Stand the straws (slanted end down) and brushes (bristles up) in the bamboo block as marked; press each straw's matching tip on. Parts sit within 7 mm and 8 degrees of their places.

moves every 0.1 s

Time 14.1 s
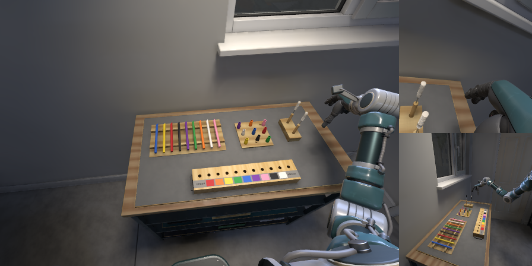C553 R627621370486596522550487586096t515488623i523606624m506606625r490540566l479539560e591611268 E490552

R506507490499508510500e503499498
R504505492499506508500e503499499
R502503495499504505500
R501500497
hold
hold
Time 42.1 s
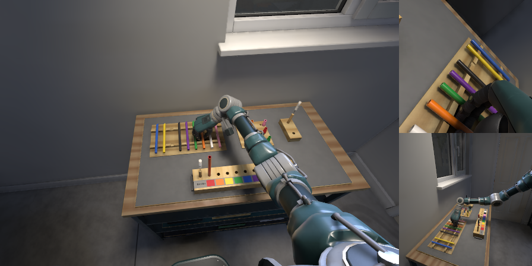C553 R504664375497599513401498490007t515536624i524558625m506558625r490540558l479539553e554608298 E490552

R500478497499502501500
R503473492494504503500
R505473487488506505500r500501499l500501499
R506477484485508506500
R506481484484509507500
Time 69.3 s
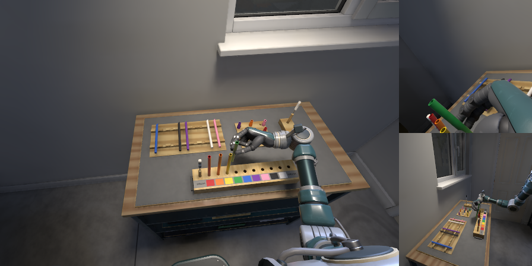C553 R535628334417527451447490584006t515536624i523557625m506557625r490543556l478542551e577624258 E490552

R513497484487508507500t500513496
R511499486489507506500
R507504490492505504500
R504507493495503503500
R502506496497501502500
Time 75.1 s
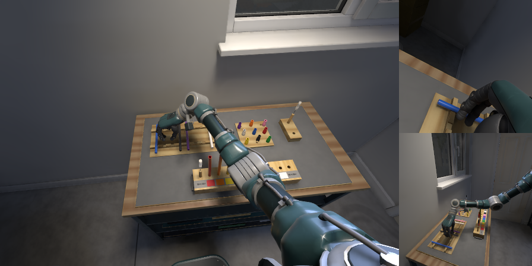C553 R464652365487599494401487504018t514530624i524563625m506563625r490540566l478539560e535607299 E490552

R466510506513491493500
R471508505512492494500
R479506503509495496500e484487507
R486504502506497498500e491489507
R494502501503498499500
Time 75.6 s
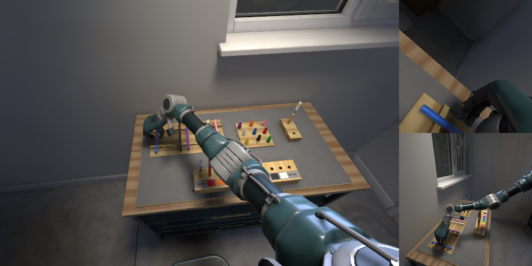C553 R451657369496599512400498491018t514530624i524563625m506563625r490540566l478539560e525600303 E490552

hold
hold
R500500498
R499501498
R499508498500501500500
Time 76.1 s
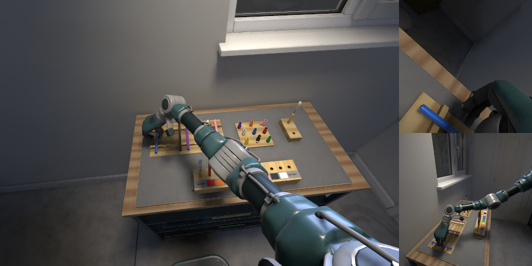C553 R450657369496599512401498490018t514530624i524563625m506563625r490540566l478539560e524600303 E490552

R499514498500502500500e499497501
R500516497e499496503
R501513498e497496502
R501508498
hold
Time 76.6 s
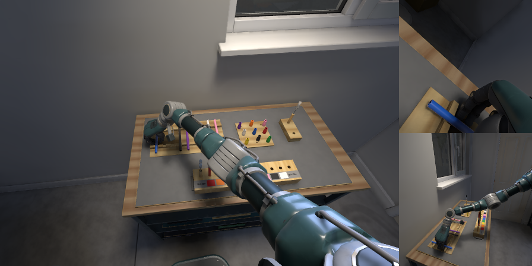C553 R450664368497599512400498492018t514530624i524563625m506563625r490540566l478539560e523599303 E490552

hold
Rt501503500i500498500m501498500
Rt501505500i500496500m501495500
Rt500505500i500496500
Rt500505500i500496500m500495500
Rt500505500i500496500m500495500
Rt500500499i500496500m499500500
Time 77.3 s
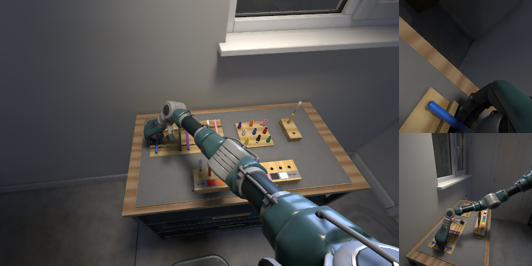C553 R450664368497599512400498491009t515535625i524558625m507558626r490540566l478539560e523599303 E490552

Rt500503499i500499500m499498499
Rt501508498i499498499m499496498r500500499l501500499
Rt501513496i499496498m500493497r500500497l501500497
Rt501515496i499494498m500493497
Rr500500497l501500497
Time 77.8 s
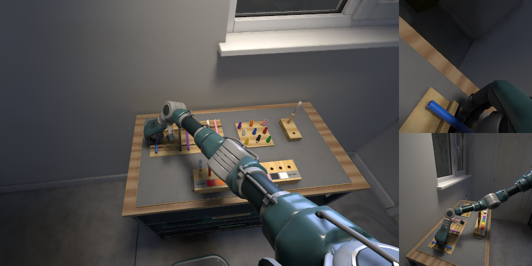C553 R450664368497599512400498491007t515536624i524558625m506558626r490540563l479539557e523599303 E490552

Ri499494498m499492497r500500497l501501497
hold
Rt501513495r500500497l500500498
Rl500500498
R500497499r500501497l500500498
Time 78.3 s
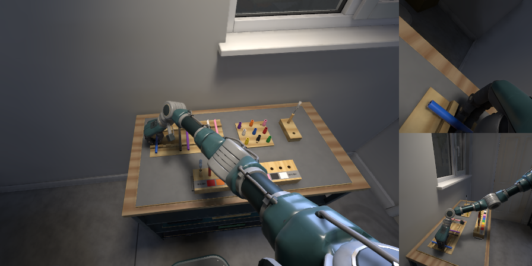C553 R450664368497599512400498491006t515536624i524557625m506558626r490540559l479540553e523599303 E490552

R501488499e507497504
R505478498499502501500e518498506
R518473494493505504500r499501499l500501499e531504504
R531473490488507506500
R538477489486509508500
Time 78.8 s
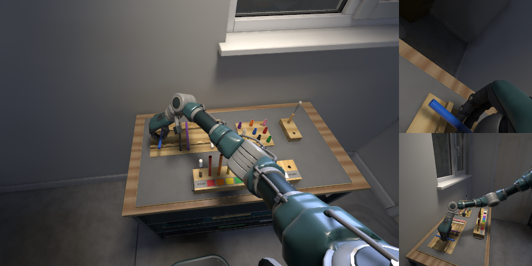C553 R459652366491600502400491500006t515536624i524557625m506557626r490542557l479541552e536601304 E490552

R540481489485510508500r500501499l500501499
R541484489484509508500
R541485490485509508500e530510488
R542486490485510508500
R543487490485510508500
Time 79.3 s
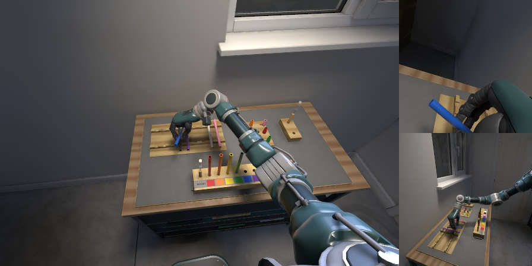C553 R482644361473594478405478522006t515536624i524557625m506557626r490542556l478541551e555608298 E490552

R544487491485509508500
R544488491484509508500
R543489491484509508500
R542489491485509508500
R542490490485509508500
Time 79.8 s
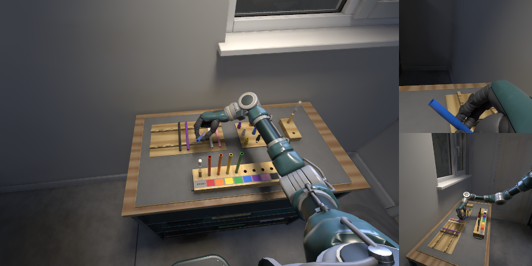C553 R505637356454579459414473544006t515536624i524557625m506557626r490542556l478541551e570610290 E490552

R541491489485509508500
R540491488485510508500
R539491487485510508500
R537493486485509508500
R535493485485509508500
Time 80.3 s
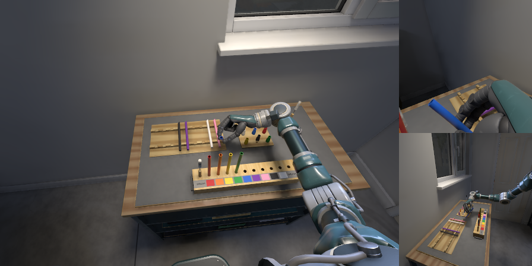C553 R524633350437560450427475563006t515536624i524557625m506557626r490542556l478541551e582611279 E490552

R533493483485509508500
R531494481485509508500
R527494480485509508500
R524495479485509508500
R521495476485509508500e517499469
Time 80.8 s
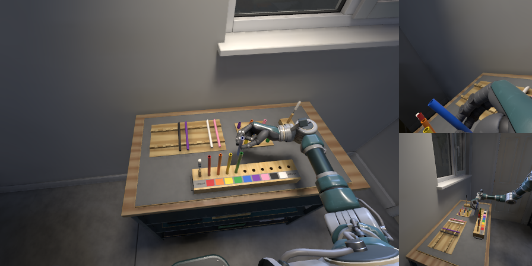C553 R541629340419532450444487582006t515536624i524557625m506557626r490542556l478541551e591612265 E490552

R519496475485509508500
R515497476487508507500t500513496r500501499
R511499479489507506500
R507503484492505504500
R504507489495503503500
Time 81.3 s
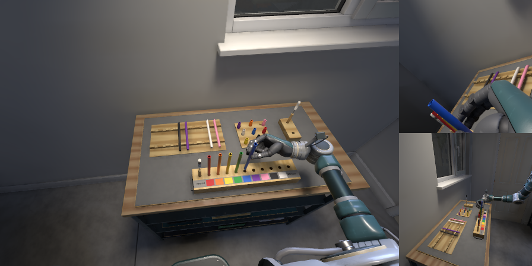C553 R548628330411513457456499590006t515536624i524557625m506557626r490543556l478541551e597613249 E490552

R502506495
hold
R499500499500500500500
hold
hold
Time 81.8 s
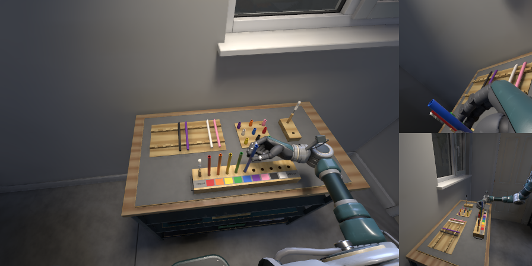C553 R549630329410511457457499590006t515536624i524557625m506557626r490543556l478541551e597613248 E490552

R498503500501500498500
R498508502503499497500
R498509502
R499507500501500499500
R499504498
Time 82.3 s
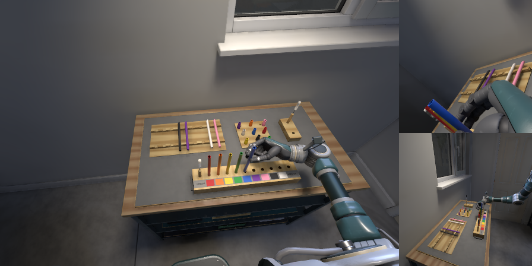C553 R548633330411515457456498590006t515536624i524557625m506557626r490543556l478541551e596614249 E490552

hold
hold
hold
R500503499
R500507498501500499500
R500512498
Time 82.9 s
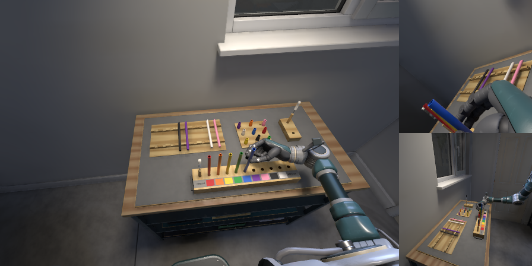C553 R548635330411516457456498590006t515536624i524557625m506557626r490543556l478541551e595614249 E490552

R500514498
R499514498
R499512499
R499507499500500500500
Ri498493497m500492496
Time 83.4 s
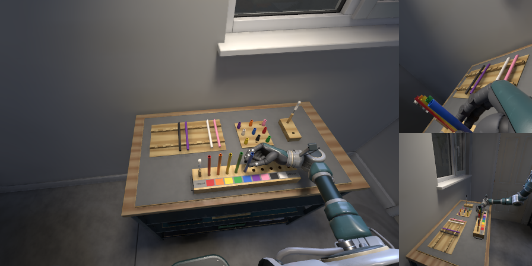C553 R548642330411516457456498590006t515536624i524557625m506557626r490543556l478541551e593616251 E490552

hold
hold
Rt500507498i500497499m500496498
R499500500t500501500i501500500m500500501
Rt500499500i501501501m500501501
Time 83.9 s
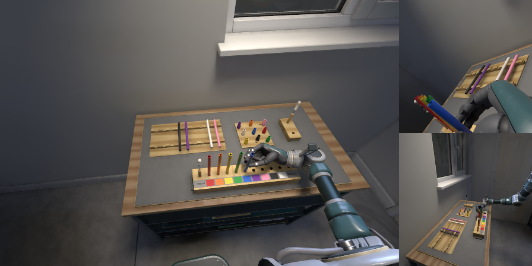C553 R548642330411516457456498590008t515535625i523557625m506557626r490543556l478541551e593616251 E490552

R498500500t500499500i500502500m499502500
R498500500t500498500i500502500m499502500
R500499502t500498499i500503499m500503499
R507494506t500496499i500505500m500505499r500498504l500499503
R513490511501499499500i500503500
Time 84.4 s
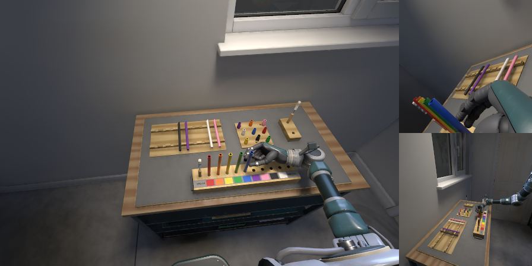C553 R549641332411516457456498590015t515532624i524561625m506561625r490543556l478541551e593615253 E490552

R508490517506496497500t500498500m500502500r500498507l501498506
R498492521511493494500l500499504
R487495521514491493500r500500504l500500502
R481498518514491492500r500500502l500500502
R477500516515491492500r500500502
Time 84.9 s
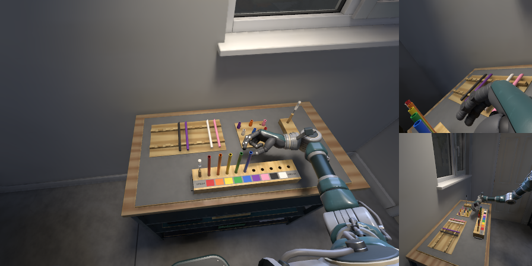C553 R547639342419533451445487582019t515530624i524563625m506563625r490541564l478540557e590613267 E490552

R477500515515490492500r500500502
R476500515515490492500l501500501
R475501514515491492500i500501500l501500501
R475501513515491492500
R474501512514490492500l500500501
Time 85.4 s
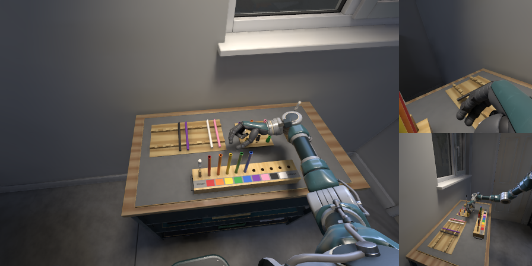C553 R535641350435558451429476566019t515530624i524564625m506563625r490541566l479539559e584611279 E490552

R473502512514490492500
R473503512515491492500
R473503511515491492500
R472504510515491492500e488494516
R471505510515490492500
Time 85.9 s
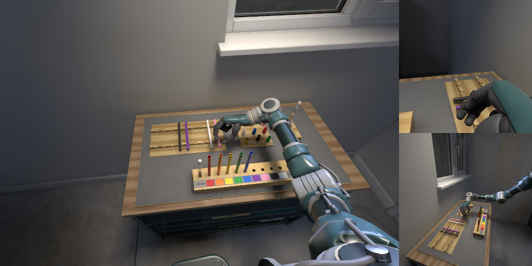C553 R521643357454579459415473545019t515530624i524564625m506563625r490541566l479539560e576608288 E490552

R472505510515490492500
R472505510515491492500
R472506509515491492500
R471507509515491492500
R471508509515490492500
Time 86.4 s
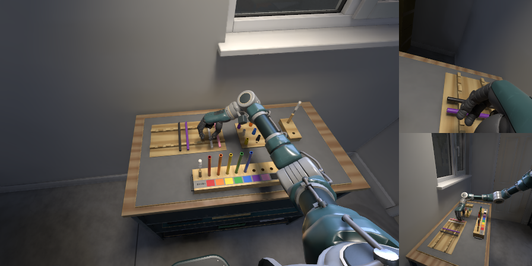C553 R507647364473593476405478522019t515530624i524564625m506563625r490541566l479539560e568607295 E490552

R472510509515490492500
R472510509515491492500
R473511509515491492500
R473511509514491493500
R476510509513491493500
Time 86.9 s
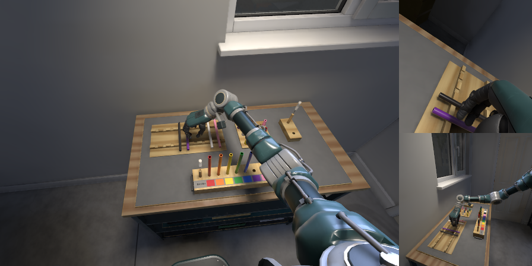C553 R493654370489599499401489500019t515530624i524564625m506563625r490541566l479539560e557605300 E490552

R480509507511492494500
R485506505509495496500
R489504503506497497500
R494502500503498498500
hold
